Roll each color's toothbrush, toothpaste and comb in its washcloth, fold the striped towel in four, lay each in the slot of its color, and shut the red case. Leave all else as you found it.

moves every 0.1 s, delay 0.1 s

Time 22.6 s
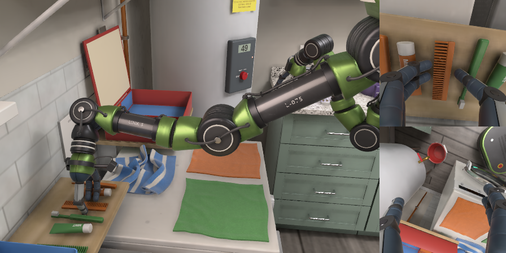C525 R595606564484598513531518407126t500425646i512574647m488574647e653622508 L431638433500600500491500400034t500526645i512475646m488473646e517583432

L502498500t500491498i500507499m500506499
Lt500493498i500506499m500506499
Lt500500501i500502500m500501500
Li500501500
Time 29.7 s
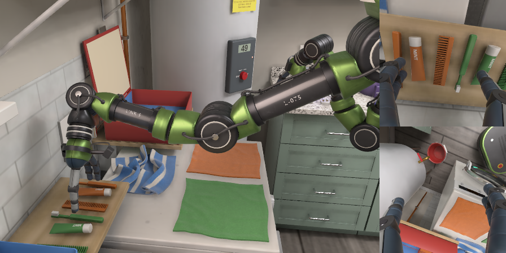C525 R595606564484598513531518407126t500425646i512574647m488574647e653622508 L430628433500600500491500400126t500570647i512428647m488427647e516581432

Lt500505499
L502498501t500498500i500505500m500505500
L503498505t500495500i500505500m500505500
L503498510t500497501i500502501m500502501
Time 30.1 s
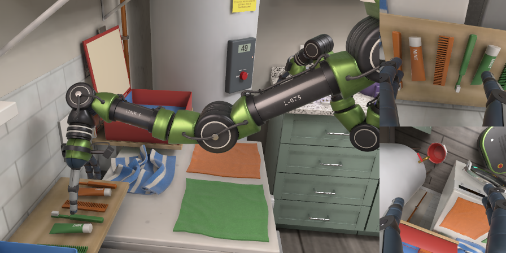C525 R595606564484598513531518407126t500425646i512574647m488574647e653622508 L430628433500600500491500400126t500572646i512430647m488430647e516581432

L504499513500501500500t500500499i500500499m500500499
L503499513t500493500i500508500m500508500
L503499512500502500500t500489500i500511500m500511500
L503499511t500489500i500511500m500511500
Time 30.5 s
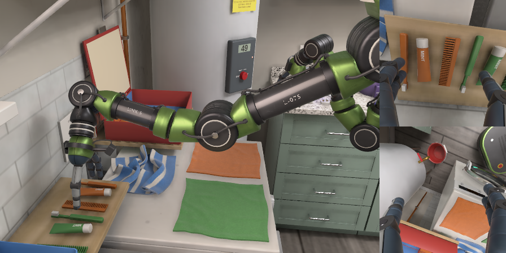C525 R595606564484598513531518407126t500425646i512574647m488574647e653622508 L431628437500600500490500400114t500566646i512436647m488436647e516580435

L503499511t500490499i500510499m500510499
L503499512500501500500t500498500i500502500m500502500
L503498512i500501500m500501500
L503499511500502500500t500493500i500507500m500507500
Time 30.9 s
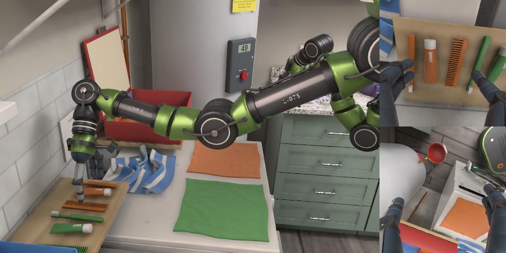C525 R595606564484598513531518407126t500425646i512574647m488574647e653622508 L431628441500600500489500401095t500557646i512444647m488444647e516580437

L504499510t500489500i500512500m500512500
L504499510i500512500m500512500
L503499510500501500500t500490500i500505500m500505500
L503499509t500489500i500505500m500505500
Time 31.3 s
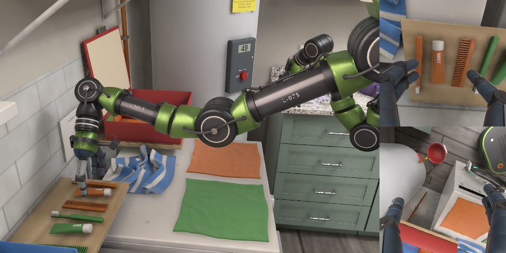C525 R595606564484598513531518407126t500425646i512574647m488574647e653622508 L432628445500600500487500401075t500547646i512455647m488455647e517580438

L503499509500501500500t500496500i500505500m500505500
L503499508500501500500t500495500i500510500m500510500
L502499508t500495500i500505500m500505500
L502499508500501500500i500505500m500505500
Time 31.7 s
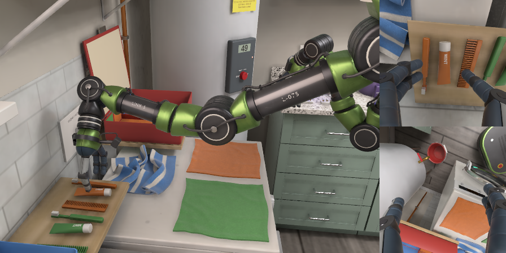C525 R595606564484598513531518407126t500425646i512574647m488574647e653622508 L432628448500600500486500401060t500539646i512463647m488463647e517579440

L502498508t500495500i500505500m500505500
L503499508500501500500t500494500i500505500m500505500
L503499507t500494500i500505500m500505500
L503499506t500494500i500505500m500505500
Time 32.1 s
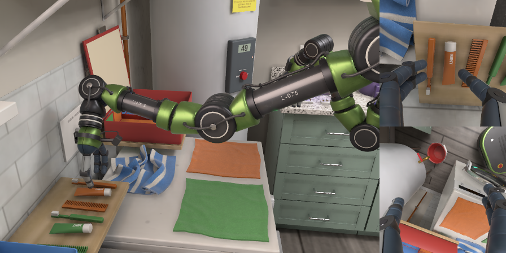C525 R595606564484598513531518407126t500425646i512574647m488574647e653622508 L432628451501600500485500401048t500532646i512468647m488468647e517579441

L502498505500501500500i500505500m500505500
L502499505t500496500i500505500m500505500
L502499505t500497499i500502500m500502500
L502499505t500493498i500504499m500504499
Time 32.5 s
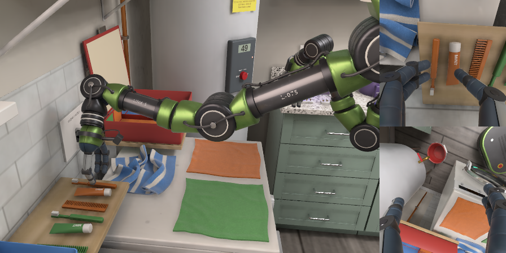C525 R595606564484598513531518407126t500425646i512574647m488574647e653622508 L433628452501600500484500401037t500527646i512473647m488473647e517578442

L502499504t500499500i500501500m500501500
L502499504t500497499i500503499m500503499
L502500504500501500500t500500501i500503500m500503500
L502500504t500497500i500502500m500502500
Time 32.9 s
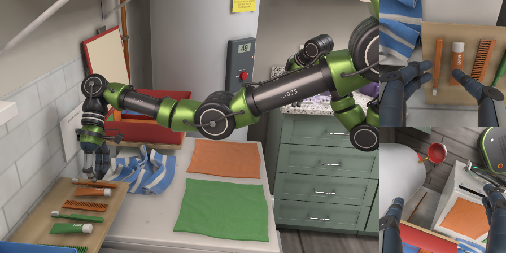C525 R595606564484598513531518407126t500425646i512574647m488574647e653622508 L433628454501600500484500401031t500523645i512476646m488476646e517577443

L502501503t500500501i500500501m500500501
L502501503t500499500i500501500m500501500
L502502502t500496498i500504499m500504499
L502502502t500499500i500501500m500501500
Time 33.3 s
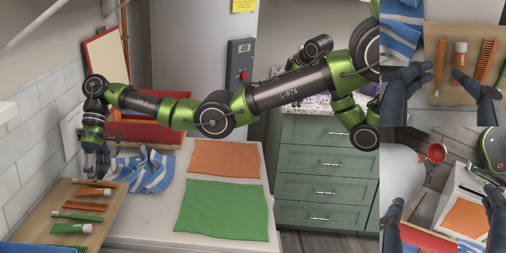C525 R595606564484598513531518407126t500425646i512574647m488574647e653622508 L433629455501600500483500401028t500522645i512477647m488477647e517577444

L502503502t500497500i500502500m500502500
L502504502t500502501i500499501m500499501
L502504502t500498499i500503499m500503499
L501504502t500501500i500502500m500502500
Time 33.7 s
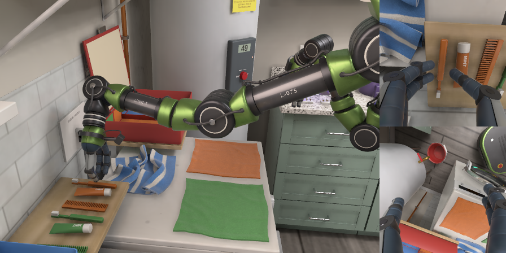C525 R595606564484598513531518407126t500425646i512574647m488574647e653622508 L433631456501600500483500401025t500520645i512478647m488478647e517577444

L501503501500501501500
L501503501
hold
hold
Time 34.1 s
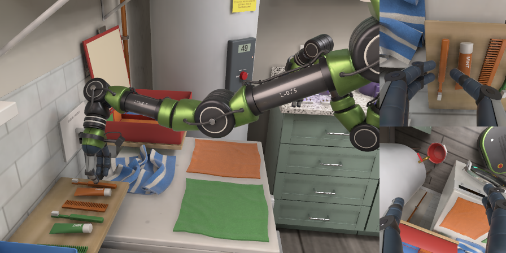C525 R595606564484598513531518407126t500425646i512574647m488574647e653622508 L433632457500600500482500402023t500520645i512480646m488480646e517577444

hold
L502501499
L502503499
L502506499
L502507499
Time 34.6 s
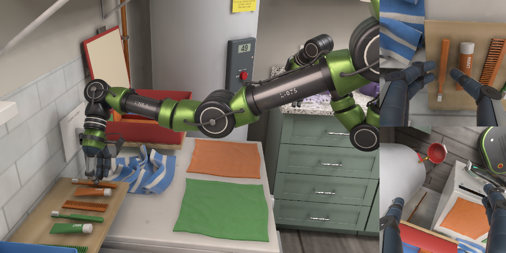C525 R595606564484598513531518407126t500425646i512574647m488574647e653622508 L433633457500600500482500402023t500521645i512481646m488481646e517577444

L501507499
L501507499
L502506500
L502505500
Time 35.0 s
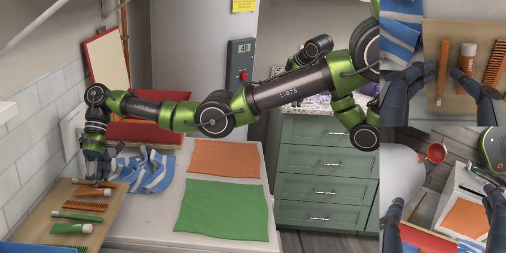C525 R595606564484598513531518407126t500425646i512574647m488574647e653622508 L433636456500600500482500402023t500521645i512481646m488481646e517577444

L502503500
hold
hold
hold
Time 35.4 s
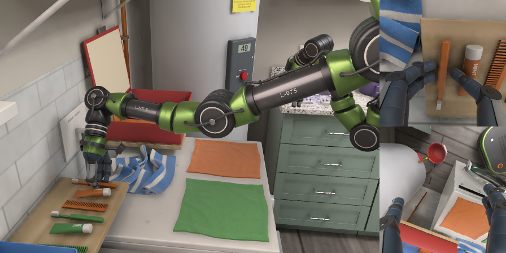C525 R595606564484598513531518407126t500425646i512574647m488574647e653622508 L433638456500600500482500402023t500521645i512481646m488481646e517577444

Lt500497500i500504500m500504500
Lt500496500
Lt500496500i500505500m500505500
Lt500496500i500505500m500505500
Lt500496500i500505500m500505500
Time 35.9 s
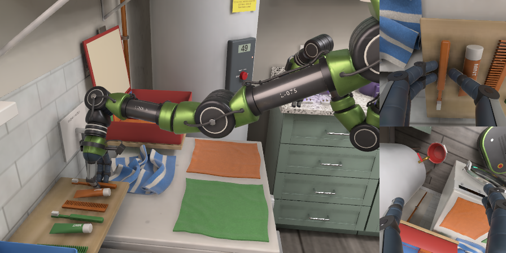C525 R595606564484598513531518407126t500425646i512574647m488574647e653622508 L433638456500600500482500402015t500517645i512485646m488485646e517577444

Lt500496500i500505500m500505500
Lt500499500i500501500m500501500
Lt500495498i500504498m500504498
Lt500491496i500507497m500507497
Lt500490495i500508496m500508496
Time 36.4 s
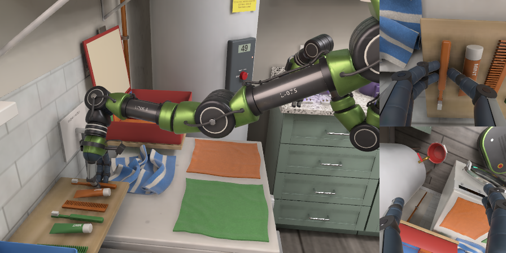C525 R595606564484598513531518407126t500425646i512574647m488574647e653622508 L433638456500600500482500402010t500515645i512487647m488487647e517577444

Lt500489496i500508497m500508497
Lt500490496
hold
Lm500509497
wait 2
L502492499
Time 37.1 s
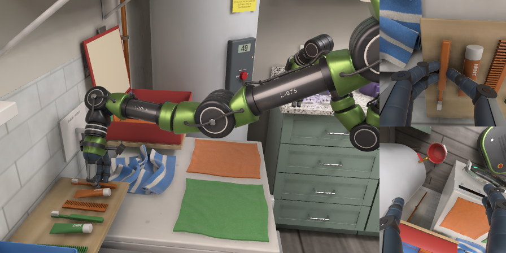C525 R595606564484598513531518407126t500425646i512574647m488574647e653622508 L433638456500600500482500402009t500514645i512488646m488488647e517577444

L503486499500500501500
L504482499
L505482499500500502500
L506483500
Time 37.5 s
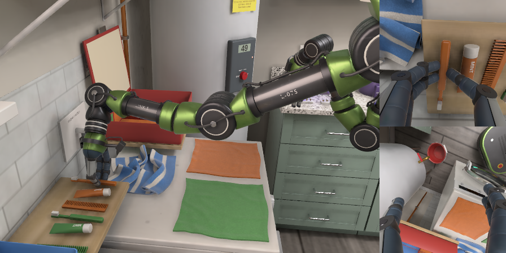C525 R595606564484598513531518407126t500425646i512574647m488574647e653622508 L433634456499600500482500402009t500514645i512488646m488488647e518579444

L507485499500501502500
L508488499
L508490499501501502500
L511493500501502502500
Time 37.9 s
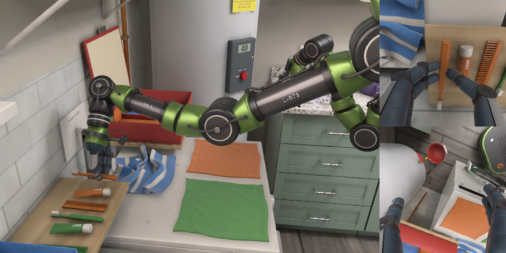C525 R595606564484598513531518407126t500425646i512574647m488574647e653622508 L435629456497600500482500402009t500514645i512488646m488488647e521583443

L513494502500503502500
L518496504499506502500
L522496507499508502500
L528497509499511503500
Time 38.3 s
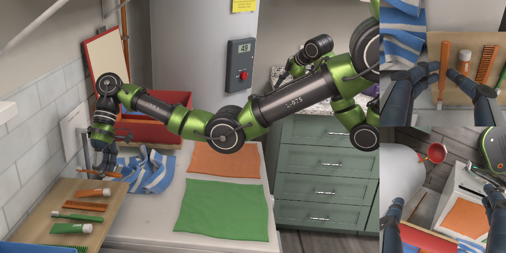C525 R595606564484598513531518407126t500425646i512574647m488574647e653622508 L439628457495600500477499403009t500514645i512488646m488488647e527590443

L532496511499513503500
L535497513499515503500
L538497515498517503500
L540498516498518504500
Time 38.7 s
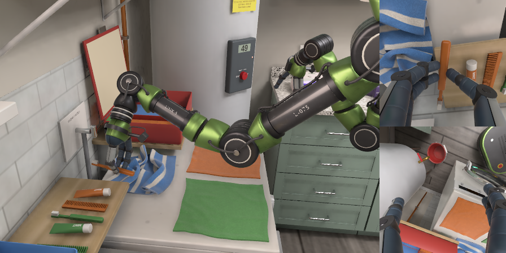C525 R595606564484598513531518407126t500425646i512574647m488574647e653622508 L450627461491600501462497408009t500514645i512488646m488488647e538601442

L542498518499519504500
L543498518499519503500
L543498519500520502500
L543498519500519502500
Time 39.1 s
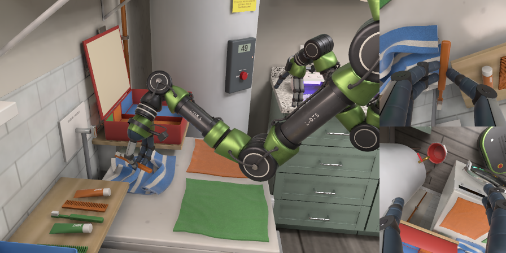C525 R595606564484598513531518407126t500425646i512574647m488574647e653622508 L464626467486599501442493419009t500514645i512488646m488488647e551610441

L542499520500519502500
L541499519500518502500
L539499519500517501500
L538500519500516500500
